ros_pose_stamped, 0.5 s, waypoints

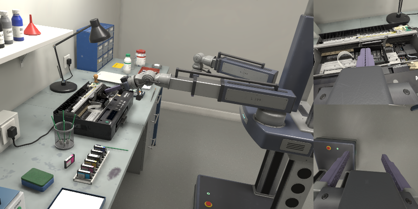R 418 -350 835, 0 0 -100, 0 -100 0, 80. L 859 147 962, 88 -7 -47, -8 -100 0, 0. Camera 452 1423 1536, 10 -90 -43, -98 -16 11
right_pose: {position: {x: 0.4184, y: -0.3501, z: 0.8349}, orientation: {x: 1.000, y: 0.000, z: 0.000, w: 0.000}}
right_gripper: {position: 0.0800}
left_pose: {position: {x: 0.8585, y: 0.1466, z: 0.9622}, orientation: {x: 0.855, y: -0.034, z: 0.517, w: 0.022}}
left_gripper: {position: 0.0003}

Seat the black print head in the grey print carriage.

right_pose: {position: {x: 0.4184, y: -0.3501, z: 0.8348}, orientation: {x: 1.000, y: 0.000, z: 0.000, w: 0.000}}
left_pose: {position: {x: 0.8863, y: 0.1240, z: 0.9337}, orientation: {x: 0.889, y: -0.043, z: 0.455, w: 0.023}}
left_gripper: {position: 0.0000}
